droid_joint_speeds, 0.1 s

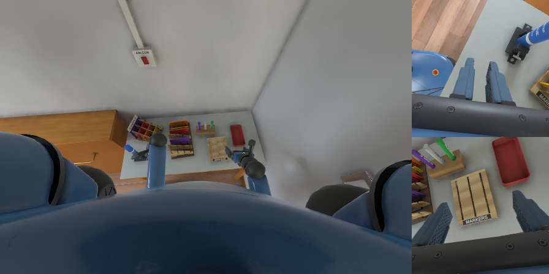R joints -11 -33 131 4 -55 -172, 376 -141 204, 66 19 -73, 10 -98 -16, 94. L joints 6 -15 115 -30 -109 -77, 291 345 149, -22 44 -87, 89 45 0, 22. Torso joints 819. Base. Camera 91 9 924, 44 3 -90, 7 -100 0

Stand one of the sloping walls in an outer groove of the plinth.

[-0.18, -0.04, 0.04, -0.17, 0.02, 0.21, 0.00, 0.10, -0.04, 0.03, 0.02, 0.06, -0.07, 0.77, 0.000, 0.082, -0.167, -0.50]
